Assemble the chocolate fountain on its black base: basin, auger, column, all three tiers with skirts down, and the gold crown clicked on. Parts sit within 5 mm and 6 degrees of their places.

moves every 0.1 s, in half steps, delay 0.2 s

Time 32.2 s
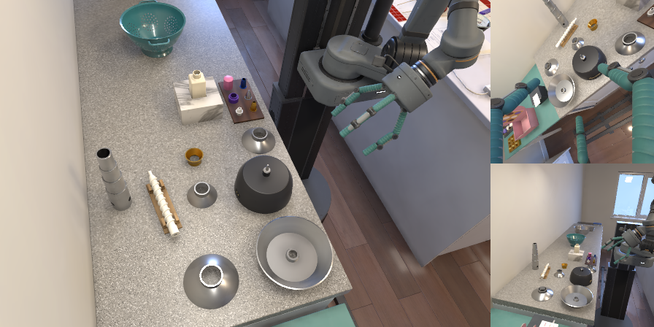C553 R569663399435571472467507594128e621586473

hold
R500494500
R500480500e500482500
R500464500e500464500
R500454500e500456500
R500458500e500458500
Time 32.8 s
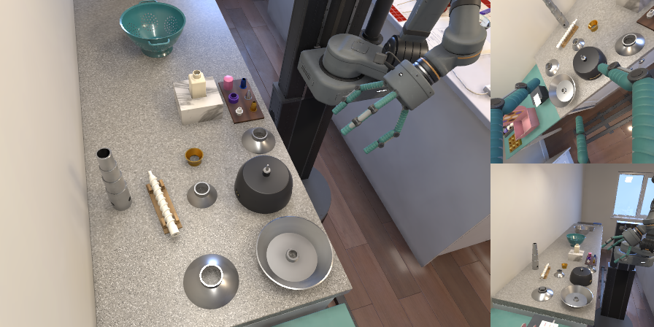C553 R569659399435571472467507594128e621585474

R500466500e501458497
R500482500e499474496
hold
hold
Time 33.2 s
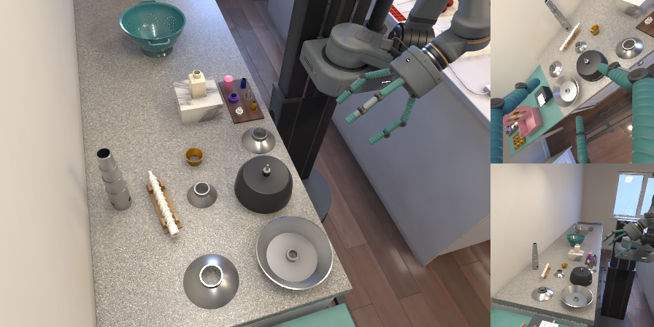C553 R569651399435571472467507594128e621574473

hold
hold
B501500498
B503500489
B508500475
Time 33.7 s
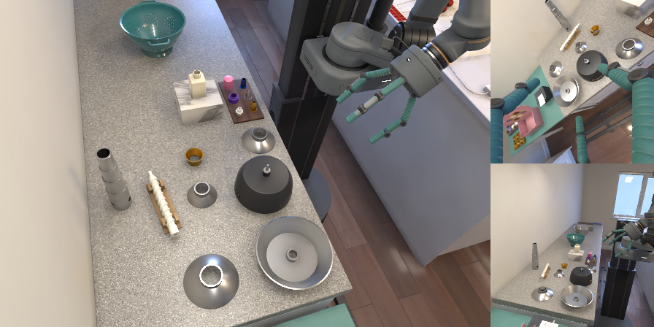C553 R569651399435571472467507594128e621575473

B513500460
B517501447
B520502438
B522502430
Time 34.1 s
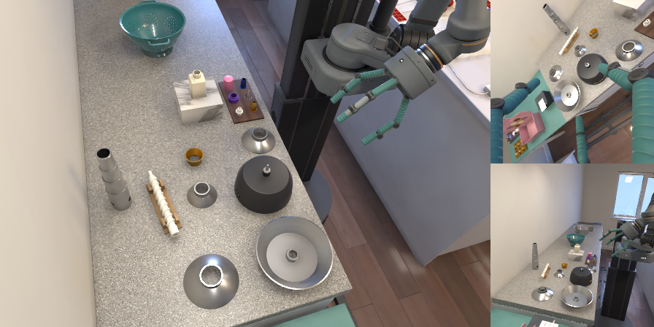C553 R563651398433571476473507596128e619575468

B523503426
B523505427
B522506430
B519507436
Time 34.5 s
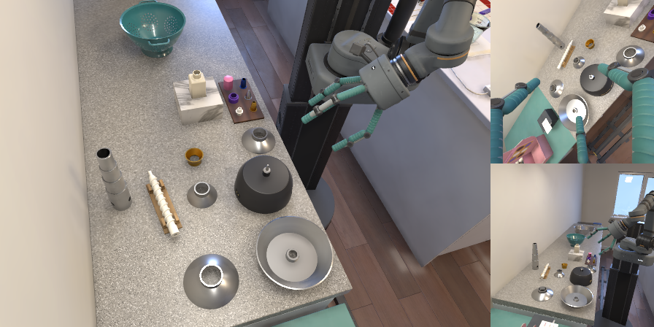C553 R545651394430571490493507600128e614575452

B515507445
B512505456
B509503471
B504502486
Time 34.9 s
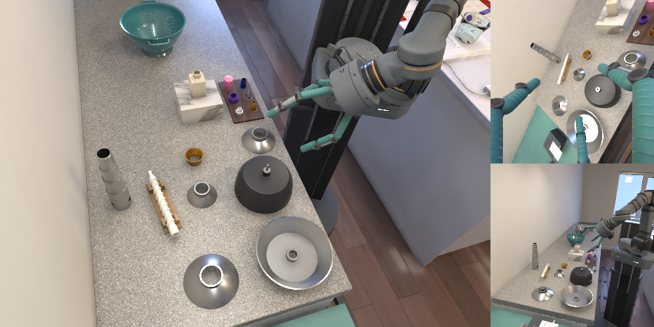C553 R529651396430571504513507599128e609575439

hold
hold
hold
hold
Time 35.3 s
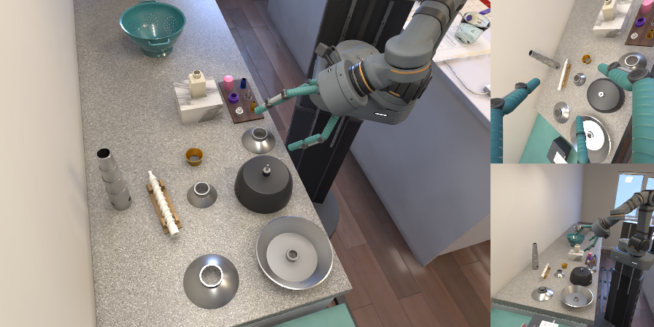C553 R525651397430571508518507598128e607575436

hold
hold
hold
hold
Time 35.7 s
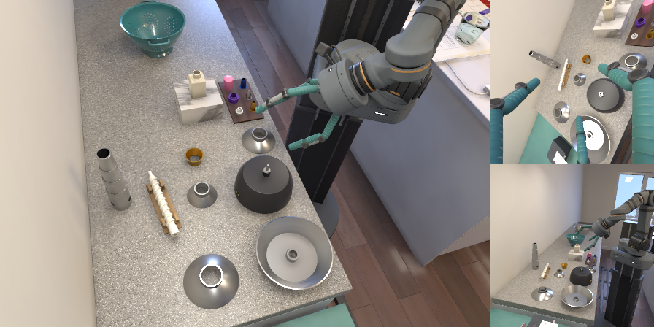C553 R525651397430571508518507598128e607575436

hold
R507518486491512500460
R514536473482522500460
R515542467479526498460
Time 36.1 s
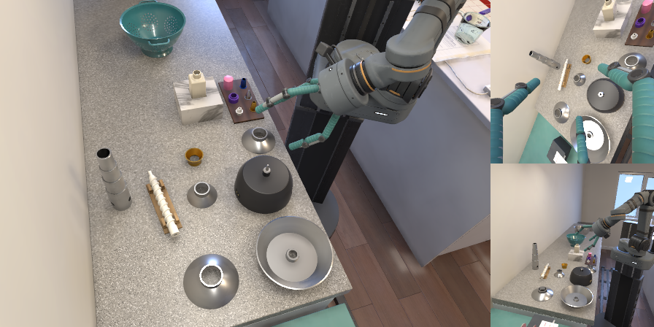C553 R525651397430571508519508598128e606575434

R512538468475528496460
R513534471473528495460
R514534473473526495460
R513532475473526495462
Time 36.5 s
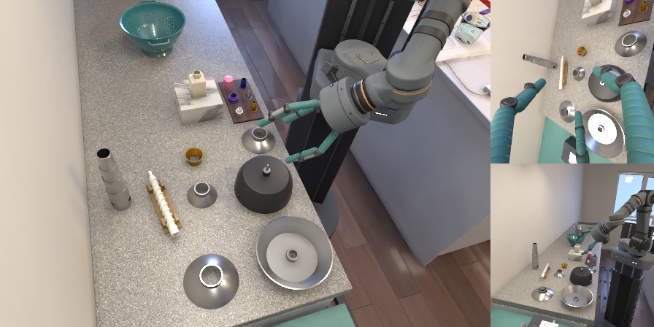C553 R528660390433574510539523589100e602576426

R510530476473526495500
R510530476474526494500
R512530477475526492500
R512530477475524492500
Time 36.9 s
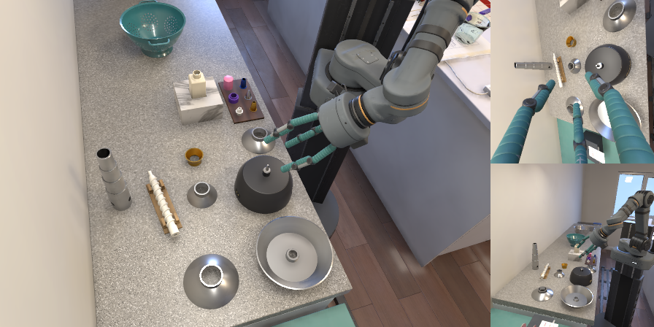C553 R530666385437577508554536576069e600577422

R510528476474524494500
R510528476475524492500
R512528477473524491500
R511528479473526491500
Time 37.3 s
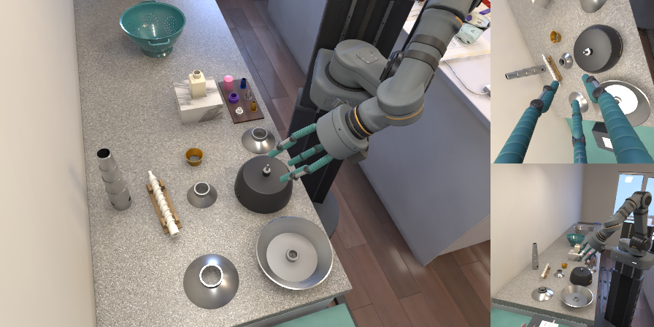C553 R532672380442581505569546556058e598578418

R511528479476524490500
R509528478477524488500
R510528476477524488500
R512530477478524486500
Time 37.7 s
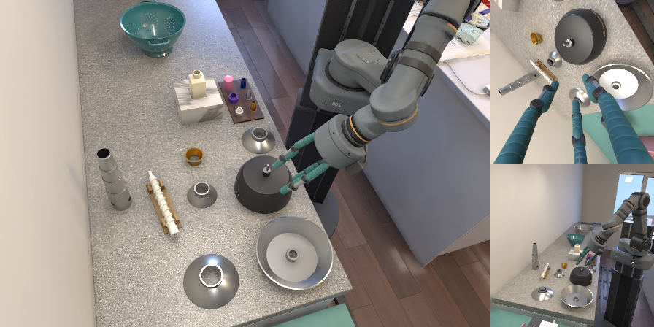C553 R535679374449586499582549530058e596580415

R512530477480524486500
R512528477480524486500
R513530475481522484500
R512530477481522484500
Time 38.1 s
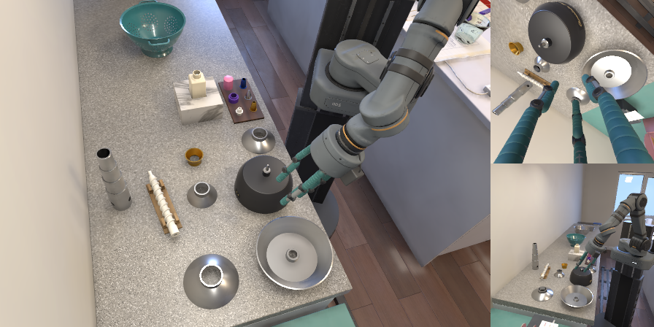C553 R537686369457590494590543507058e592582412

R511530474480524486500
R511530474480524486500
R514532473481524484500
R514534473481524484500
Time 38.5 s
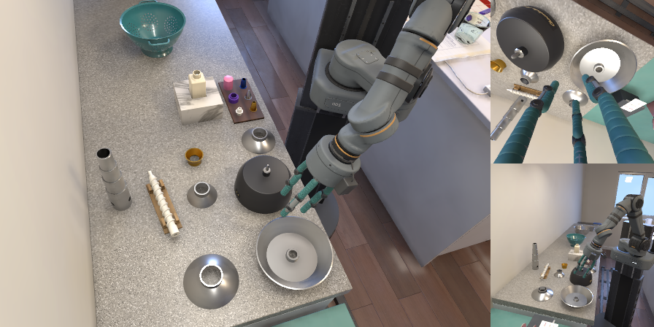C553 R539691364465593489593534487058e590583409

R515536470480524486500
R515538470480524486500
R517538466480522486500
R517538466481520484500
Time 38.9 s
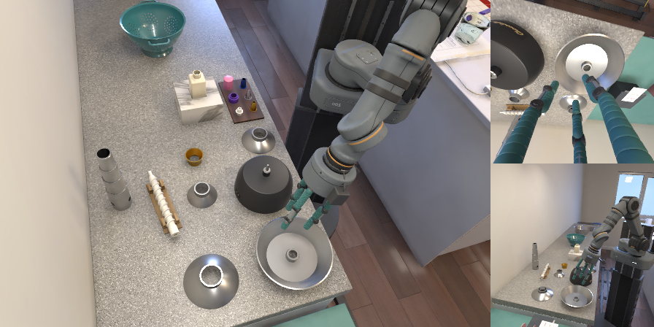C553 R543700357474594480592518464058e585587404

R515536470485518486500
R506522483490510493500
hold
hold
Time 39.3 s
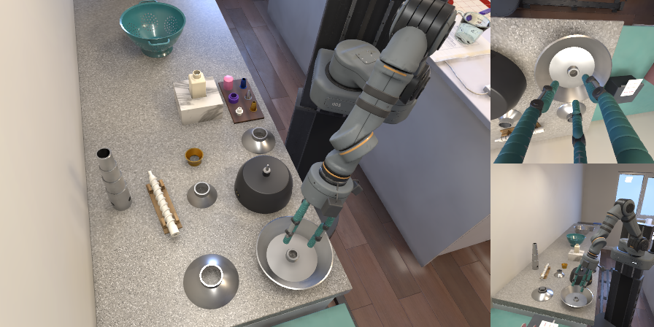C553 R545707351480594473587505450058e581590400

hold
R499518493511500492500
R497536487522500484500
R497542485526500480500
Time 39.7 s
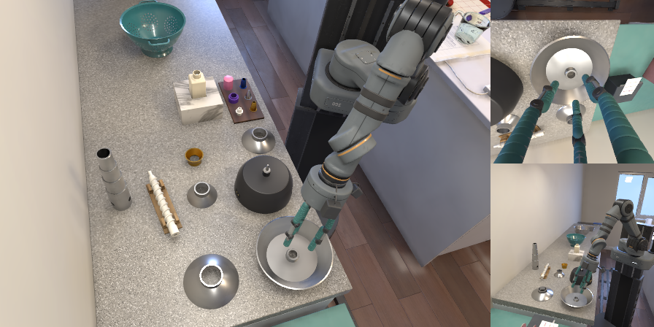C553 R546707351480594471586503450058e580590399

R497538487525500481500
R500538491525500481500
R501540494524500483500
R498540495514500489500
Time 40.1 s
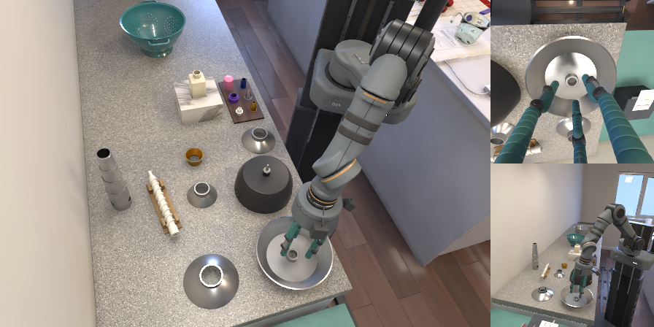C553 R545715348492599489586501450058e571597388

R499534497
R502518501
R502504501
hold
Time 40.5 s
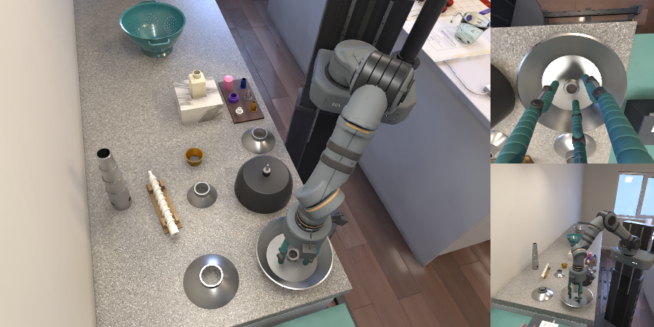C553 R545724347501600501586500450058e565606380

R498500499500500500465
hold
R500500500
hold
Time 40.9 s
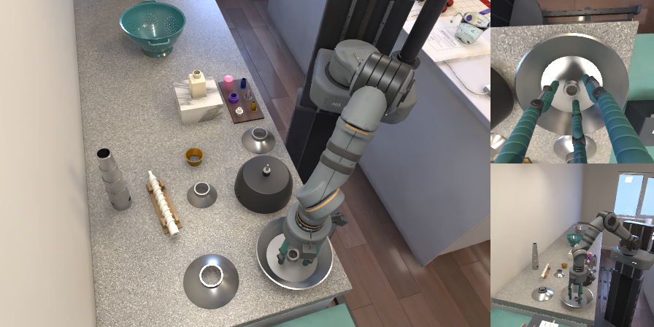C553 R545724347500600500586500449058e565606380

hold
hold
hold
hold
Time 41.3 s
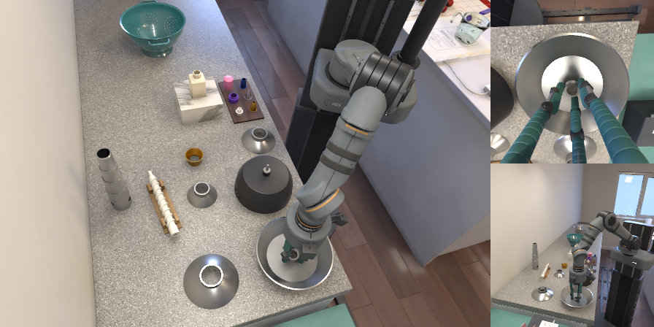C553 R545724347500600500586500450034e565606380

hold
hold
R499468506500502500500
R495434513500506500500
R490408529500516500500
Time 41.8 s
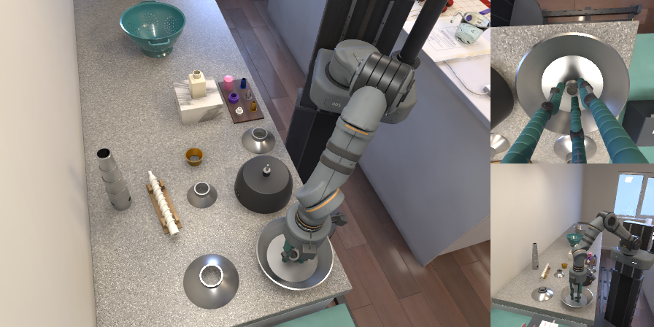C553 R545723347500600500586500449033e565605381

R484398544500528500500
R482396549502536501500
R483402547503538499500e521454560
R483410545503538499500
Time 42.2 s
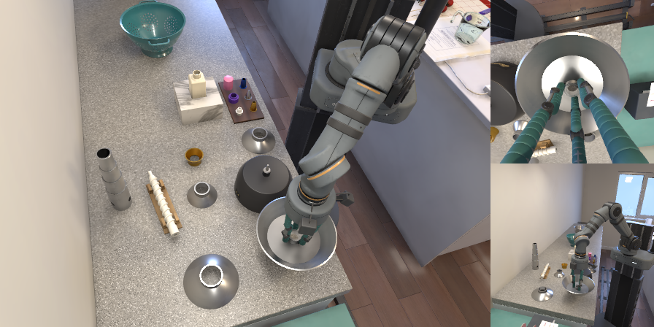C553 R543704354500600499578500437033e568594390

R484418548502540501500
R479440559502540501500
R472462573502540501500
R467486586503538499500
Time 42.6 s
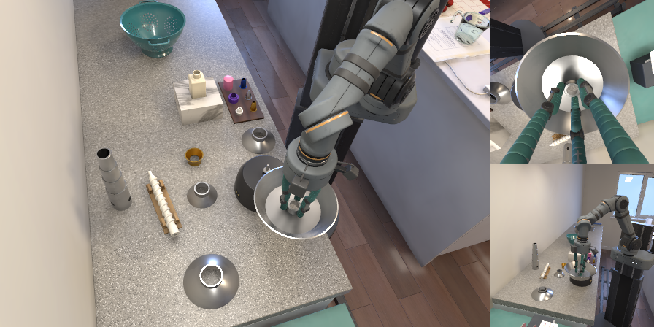C553 R539686364500600500557500418033e572585403

R466504597503538499500
R465520599500536500500
R468528594500532500500
R474530572502522501500
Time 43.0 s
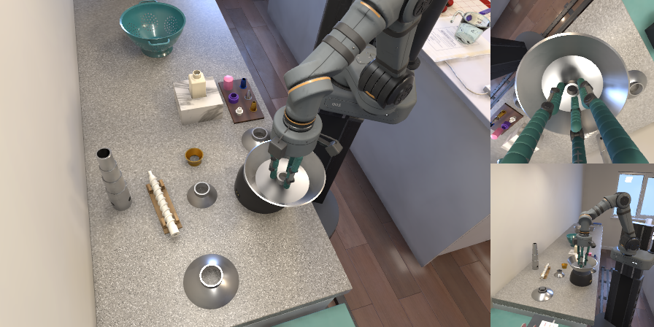C553 R531685386500600499528500404033e572580415

R484526544503512499500
R494516520
R499506506502502501500
hold
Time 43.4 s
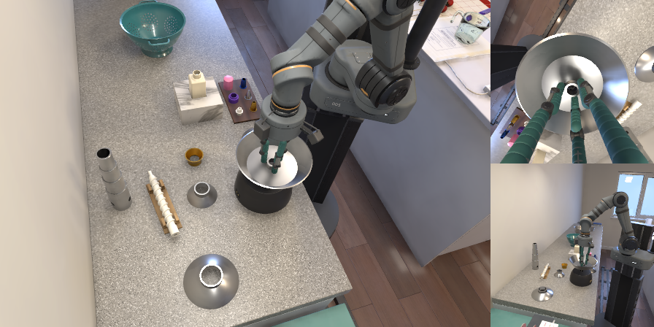C553 R527691397501600500517500402033e568580418

hold
R492506507
R485514512
R487522509
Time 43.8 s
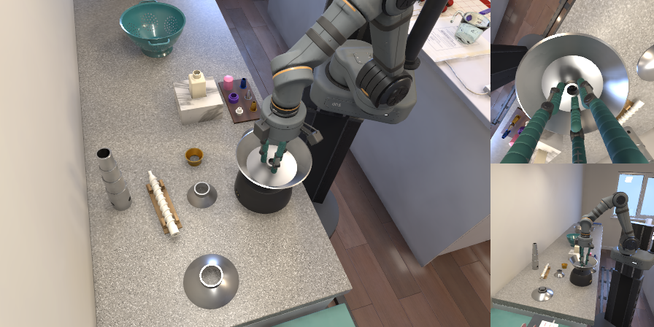C553 R527691397500600501517501401033e568580418

R495526504
R502526501
R503522499
R500520500
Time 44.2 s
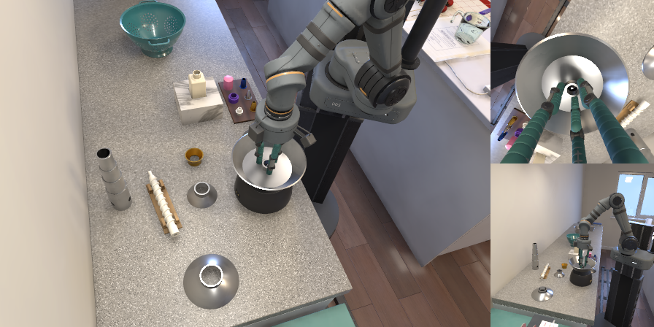C553 R525697399500600501517501401033e564582417

R499518502
R500518500
R500518500
R500512500
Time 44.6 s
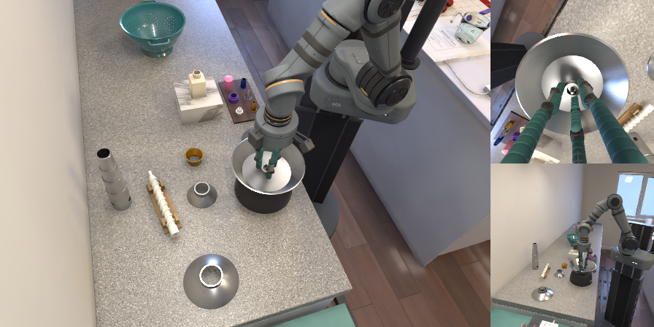C553 R525701399500600501517501401033e561584416

hold
R500500500
hold
R500500500500500500525
hold
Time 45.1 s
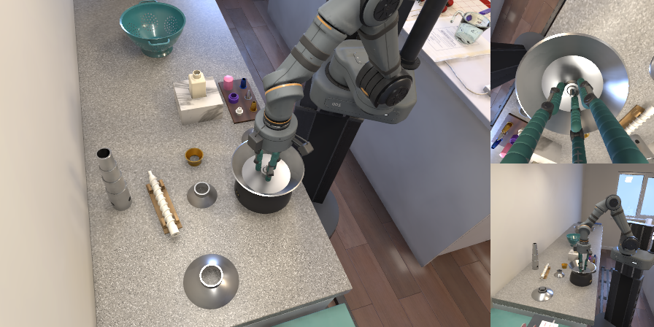C553 R525703399500600500517500401033e560585415

hold
hold
hold
hold
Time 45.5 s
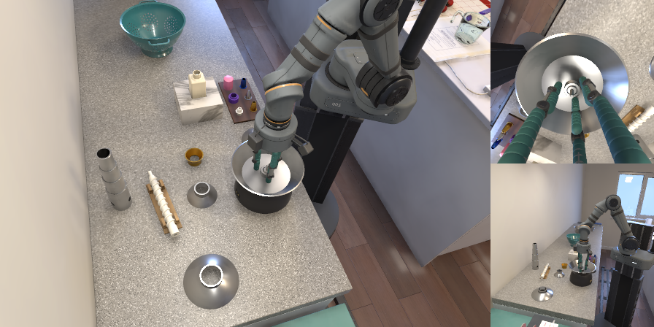C553 R525703399500600500517500401052e560585415

hold
hold
R495470497
R487442495499502502504
R466434492497510505500
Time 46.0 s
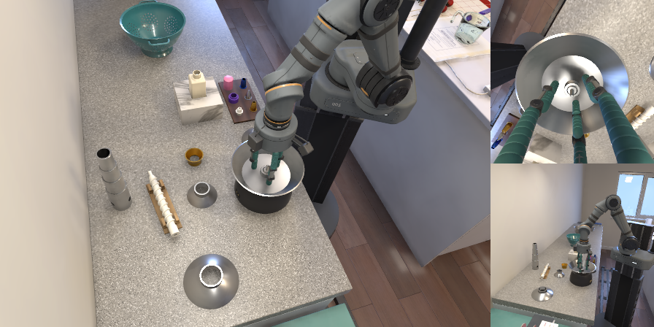C553 R525703399500600501517501401058e561584416

R448442487494520508500
R434458480490526511500
R428472479489530512500
R430480480489532512500
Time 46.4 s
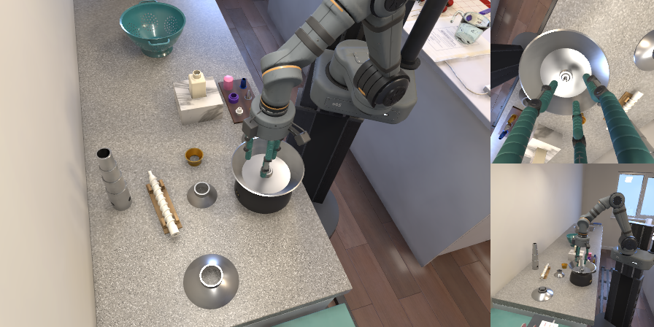C553 R517690397495600497507498400062e563581418

R433484482489532512500
R438488482486532513500
R438492482486532513500
R437494483487530512500
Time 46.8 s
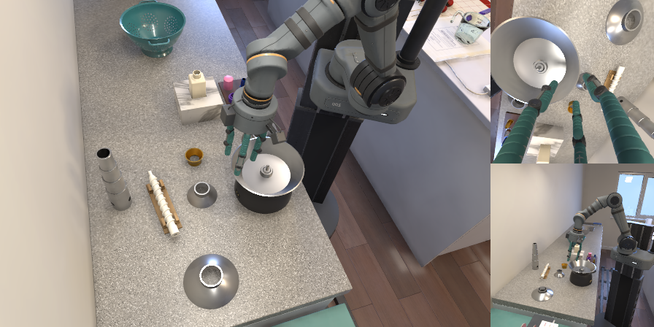C553 R502685393485599492484489402062e559582418

R439498482487530509500
R441504483488532505500
R443510484490532502500
R445516485490532497500
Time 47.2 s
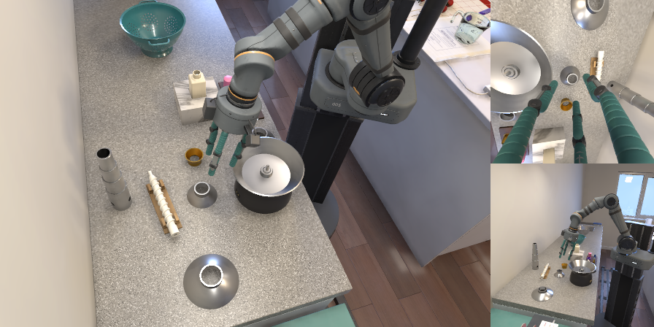C553 R489685389476596487463478410062e553585417

R449522485491532495500
R453530487495530493500
R455538486495530493500
R454544488496532491500
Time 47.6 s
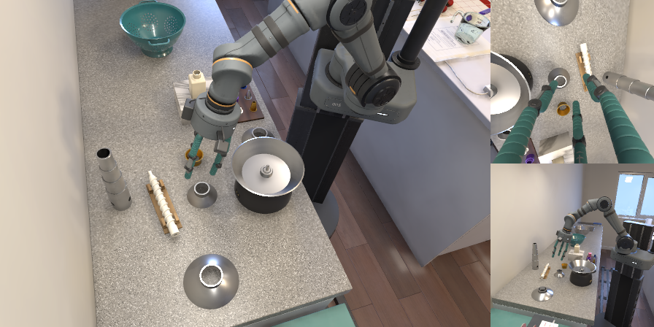C553 R479688386476596487444475421062e545589415

R453548487496532491500
R450552488497530492500
R448554487497530492500
R453548487498526495500
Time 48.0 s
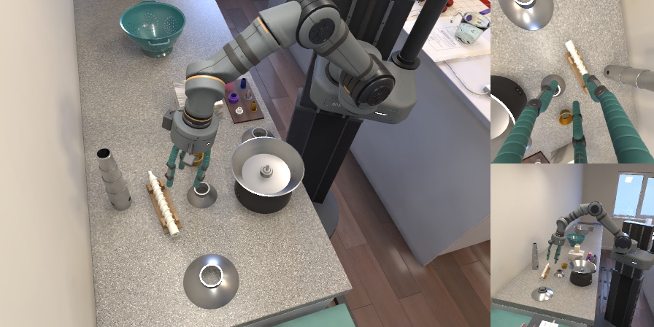C553 R469697384480597489425478437062e532598411

R461540489499518497500
R479522494498510499500
hold
hold
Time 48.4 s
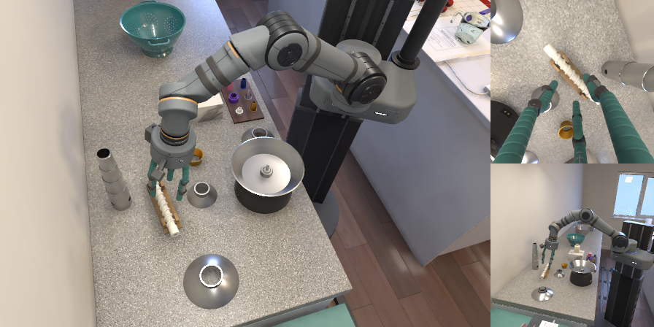C553 R458708381484598492413482453062e519610407

hold
R496520503
R492542503500498500500
R490554502
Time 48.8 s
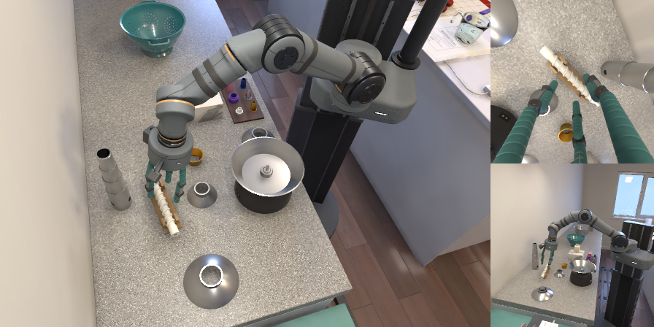C553 R458708381483598492413481454062e519610407

R491552500
R494542499
R496528498
R496514498
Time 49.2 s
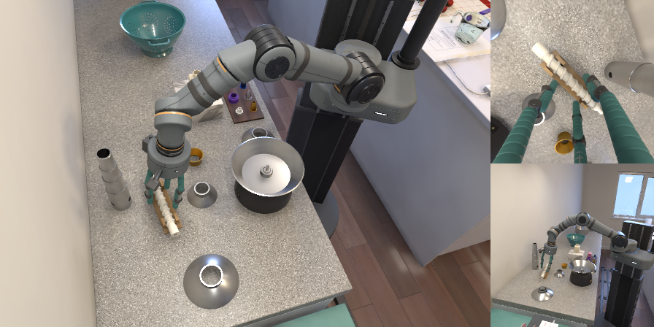C553 R456719381484598492414482453062e515617406

hold
R500500500
R502500501499500502463
hold
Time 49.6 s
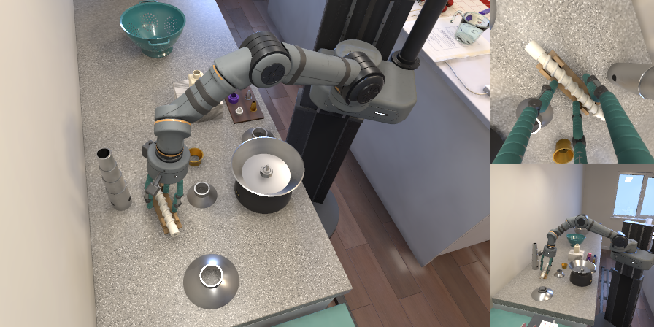C553 R455722381483598491414481453062e514619406

R500500500500500500500
hold
hold
hold
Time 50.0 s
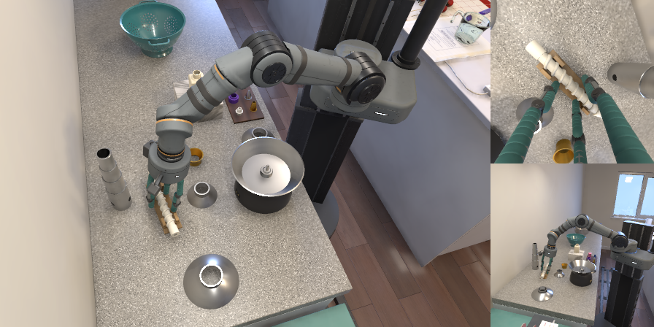C553 R456722381483598491414481453051e515619406

hold
hold
hold
hold
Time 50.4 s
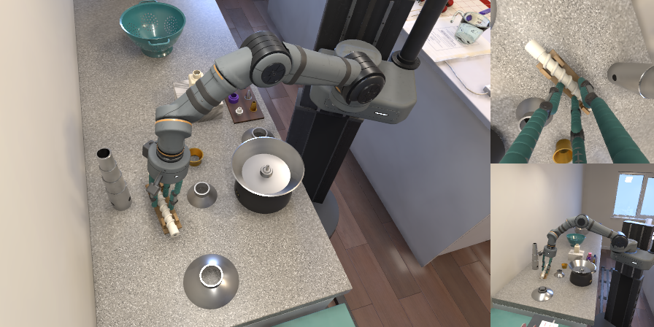C553 R456722381483598491414481453036e515619406

R506470501
R513440502504500502500
R529418508512498511500
R546414515522496518500
R553418516528496524500
